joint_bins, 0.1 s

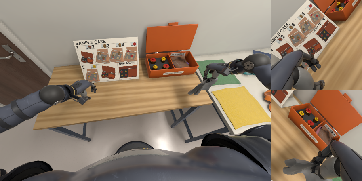R joints -31 75 25 109 75 -55 0, 439 -468 1037, -7 -2 -100, 98 20 -7, 0, tips 14 35 126, 24 48 125, 7 50 127, -10 43 56, -22 42 51. L joints 38 65 -61 128 36 -53 43, 454 200 1003, 8 -4 -100, -90 43 -9, 30, tips 15 -24 124, 24 -69 125, 6 -69 125, -10 -41 66, -21 -40 59. Torso joints 830. Base. Head -8 58. Camera 118 -10 1527, 52 -7 -85, -14 -99 0

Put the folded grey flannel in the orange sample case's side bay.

130 131 123 126 129 131 129 0 128 128 128 128 128 128 128 128 128 128 128 128 128 128 128 129 127 128 126 129 128 127 81 128 128 128 128 128 128 128 128 128 128 128 128 128 128 128 128 132 128 128 128 128
